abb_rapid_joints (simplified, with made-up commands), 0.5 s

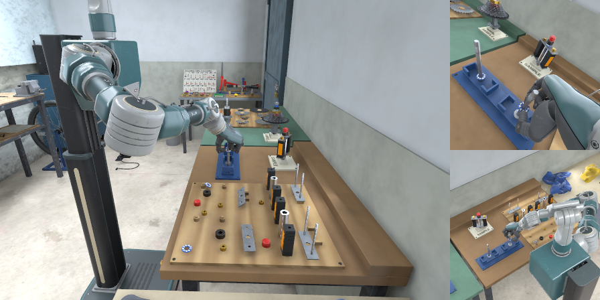R joints 70 48 -92 122 43 -51 71, 454 6 68, -11 28 -95, 92 38 0, 10, tips 17 29 106, 18 63 108, 6 45 65, -10 42 58, -22 42 53. Torso joints 729. Base. Camera 498 -869 440, -6 92 -38, 100 7 1
MoveAbsJ [69.9,47.5,-92.0,122.3,42.6,-50.5,70.8], v10, fine, tool0;
g_MoveTo 10.0;
Set_thumb [17.1,28.9,106.3];
Set_index [17.7,62.8,107.6];
Set_middle [6.4,44.9,64.6];
Set_ring [-10.5,42.1,57.8];
Set_little [-21.9,41.7,52.6];
Set_torso [728.7];
Set_base [0.0,0.0,0.0];

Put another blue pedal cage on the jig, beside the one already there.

MoveAbsJ [65.1,46.3,-94.3,118.3,36.0,-46.4,72.1], v100, fine, tool0;
g_MoveTo 6.8;
Set_thumb [16.9,30.5,104.8];
Set_index [18.7,58.7,105.9];
Set_middle [6.4,44.9,64.0];
Set_ring [-10.6,42.2,57.3];
Set_little [-20.9,40.7,52.6];
Set_base [-0.1,-0.1,0.0];
